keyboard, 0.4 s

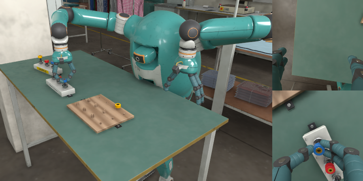R -338 456 1066, 0 100 -1, -96 0 -29, 13, tips 0 -15 144, 12 13 145, -12 17 146. L 182 392 800, 0 100 0, -74 0 67, 126, tips 0 75 145, 12 -74 147, -12 -74 147. Camera 531, 1 43 90, 100 -2 0

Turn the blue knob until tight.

R> e18 x13 index 0 2 2 middle 0 -2 -1
